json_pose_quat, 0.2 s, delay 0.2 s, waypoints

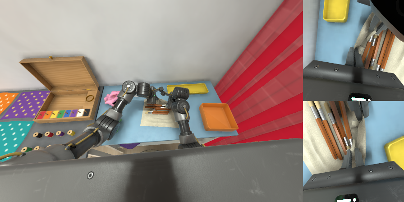R 496 -159 32, 22 20 -96, 96 -21 17, 11. L 546 -81 58, 28 -43 -86, -94 7 -34, 2. Base. Head -5 57. Camera 120 -6 688, 54 -5 -84, -9 -100 0
{"right": {"position": [0.496, -0.159, 0.032], "rotation": [0.009, -0.765, -0.627, -0.148], "gripper": 0.011}, "left": {"position": [0.546, -0.081, 0.058], "rotation": [0.034, 0.628, -0.732, 0.262], "gripper": 0.002}, "base": [0.000, 0.000, 0.000], "head": [-0.086, 0.995]}

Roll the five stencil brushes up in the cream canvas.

{"right": {"position": [0.503, -0.162, 0.032], "rotation": [0.007, -0.765, -0.627, -0.148], "gripper": 0.021}, "left": {"gripper": 0.003}, "head": [-0.083, 0.996]}
